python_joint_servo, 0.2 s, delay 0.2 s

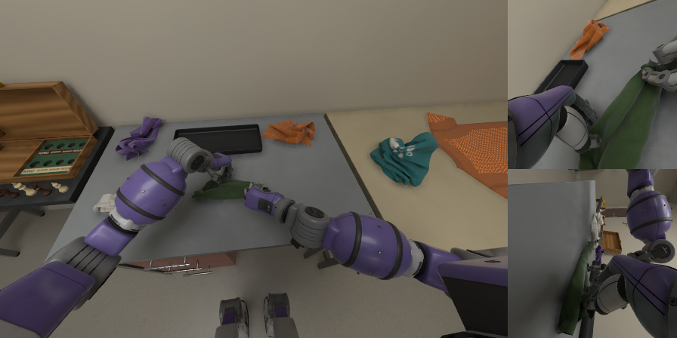R joints 33 45 -62 124 -21 -31 -4, 405 -34 851, 82 0 -57, 10 98 14, 0, tips 16 40 125, 26 47 125, 8 49 126, -10 43 55. L joints 47 26 -40 102 32 -75 8, 475 77 817, -11 7 -99, -82 55 13, 15, tips 15 -32 124, 24 -63 125, 6 -62 125, -10 -40 66. Torso joints 465. Base. Head -5 55. Camera 142 -6 1341, 57 -5 -82, -9 -100 0
right.servo_j([0.574, 0.787, -1.076, 2.157, -0.363, -0.545, -0.068])
right.gripper.move(0.000)
right.move_thumb(0.016, 0.040, 0.125)
right.move_index(0.026, 0.047, 0.125)
right.move_middle(0.008, 0.049, 0.126)
right.move_ring(-0.010, 0.043, 0.055)
left.servo_j([0.816, 0.447, -0.691, 1.773, 0.558, -1.303, 0.145])
left.gripper.move(0.015)
left.move_thumb(0.015, -0.032, 0.124)
left.move_index(0.024, -0.063, 0.125)
left.move_middle(0.006, -0.062, 0.125)
left.move_ring(-0.010, -0.040, 0.066)
torso.move(0.465)
base.move(0.000, 0.000, 0.000)
head.move(-0.086, 0.958)

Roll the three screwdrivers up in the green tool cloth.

right.move_thumb(0.018, 0.068, 0.112)
right.move_index(0.020, 0.037, 0.120)
right.move_middle(0.004, 0.035, 0.118)
right.move_ring(-0.010, 0.042, 0.056)
left.servo_j([0.803, 0.458, -0.689, 1.787, 0.557, -1.303, 0.147])
left.gripper.move(0.001)
left.move_thumb(0.015, -0.040, 0.125)
left.move_index(0.024, -0.055, 0.125)
left.move_middle(0.006, -0.054, 0.125)
left.move_ring(-0.010, -0.040, 0.065)
